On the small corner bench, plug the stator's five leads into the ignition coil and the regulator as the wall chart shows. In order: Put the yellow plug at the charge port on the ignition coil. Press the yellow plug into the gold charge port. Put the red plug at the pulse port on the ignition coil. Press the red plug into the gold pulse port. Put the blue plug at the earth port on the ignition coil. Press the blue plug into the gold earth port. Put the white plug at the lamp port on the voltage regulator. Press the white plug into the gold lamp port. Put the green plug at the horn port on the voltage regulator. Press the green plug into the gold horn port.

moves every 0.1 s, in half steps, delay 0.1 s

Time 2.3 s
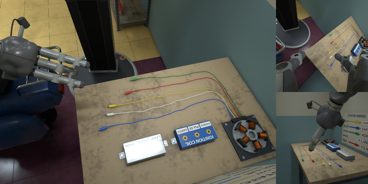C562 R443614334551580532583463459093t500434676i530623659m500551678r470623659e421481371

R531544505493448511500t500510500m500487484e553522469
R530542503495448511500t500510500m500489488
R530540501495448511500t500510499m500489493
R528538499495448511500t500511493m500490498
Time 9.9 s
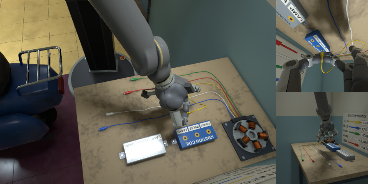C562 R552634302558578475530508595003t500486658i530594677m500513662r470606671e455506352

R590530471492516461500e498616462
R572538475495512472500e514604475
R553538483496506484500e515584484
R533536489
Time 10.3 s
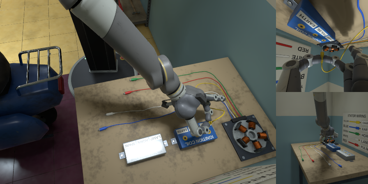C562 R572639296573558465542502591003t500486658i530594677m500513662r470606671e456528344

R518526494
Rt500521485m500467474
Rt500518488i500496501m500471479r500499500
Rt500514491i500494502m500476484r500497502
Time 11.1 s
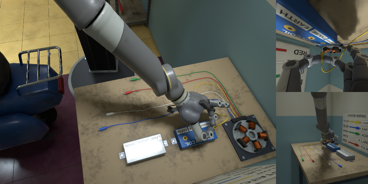C562 R576644294574556463543502590003t500486658i530589678m500513662r470603674e458537343

Ri500503498r500505497
R500506500
R500514500
R500518500
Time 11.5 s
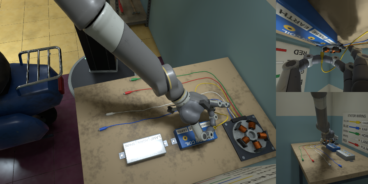C562 R576645294574556463543502590003t500486658i530593677m500513662r470604673e458537343

R500518500
R498514500
R498510500
R500506500
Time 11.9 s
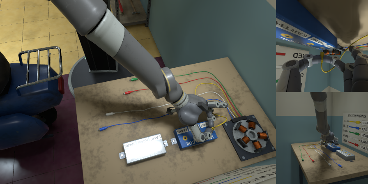C562 R576649294574556463543502590003t500486658i530594676m500513662r470607671e458541343

R500504500
R500504500
hold
R498504500t500512492i500501500m500479486
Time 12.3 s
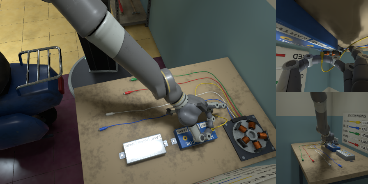C562 R576650294574556463543502590003t500486659i530594676m500513662r470607671e458542343

Rt500511493m500481488
hold
R500502500
R500504502
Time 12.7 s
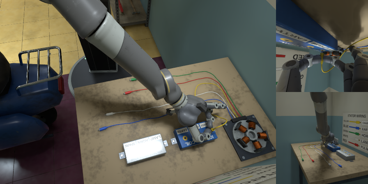C562 R576650294574556463543502590003t500486659i530595676m500513662r470607671e458542343

R498504502
R498504498t500512492m500479486
R498506498
R498506500t500515491m500476484
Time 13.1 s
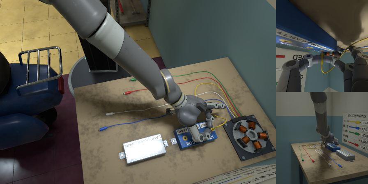C562 R576651294574556463543502590003t500486659i530595676m500513662r470607671e458543343

R498508500t500517489m500473481
Rt500518488m500470478
Rt500520486m500467475
Rt500522484m500465472
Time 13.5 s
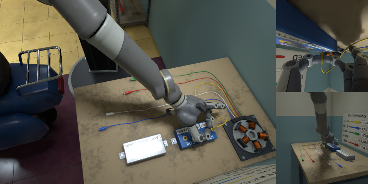C562 R576651294574556463543502590003t500486659i530595676m500513662r470607671e458543343

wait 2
R496506500
hold
R494504501
hold
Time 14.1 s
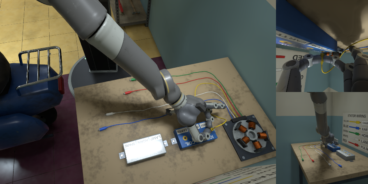C562 R576651294575556463543502590003t500486659i530595676m500513662r470607671e458543343

R496506500
hold
R496508500
hold
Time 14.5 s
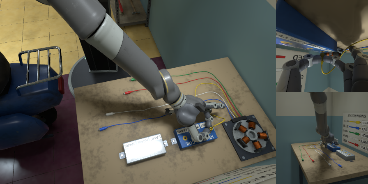C562 R575651295575556463543502590003t500486659i530595676m500513662r470607671e458543343

R498510500
R500508498
hold
hold
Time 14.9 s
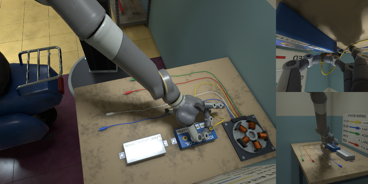C562 R575652295575556463543502590003t500486659i530595676m500513662r470607671e458543343

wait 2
R502508498
R502510498
R502510498
hold
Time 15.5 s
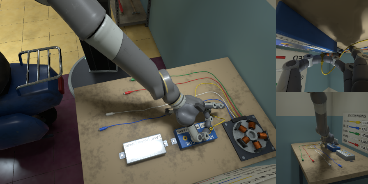C562 R575652295575556463543502590003t500486659i530595676m500513662r470607671e458544343

hold
hold
hold
hold
R502510496
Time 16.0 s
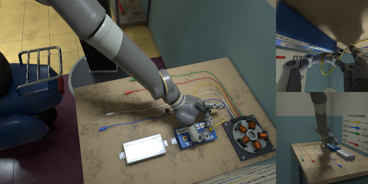C562 R575652295575556463543502590003t500486659i530595676m500513662r470607671e458544343

R504510496
hold
R502508498500500500500
hold
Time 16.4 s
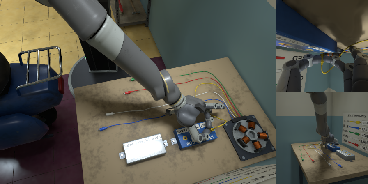C562 R576652294575556463543502590003t500486659i530595676m500513662r470607671e458544343

hold
hold
R498504498
R496502500r500501499
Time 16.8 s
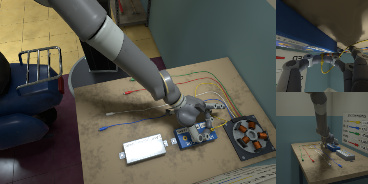C562 R576652294575555463543502590003t500486659i530595676m500513662r470607671e458544343

Rt500516488i500508496m500473480r500505496
Rt500503496i500517491m500491492r500510493
Rt500493500i500522487m500504498r500519485
Rt500492500i500519487m500507498
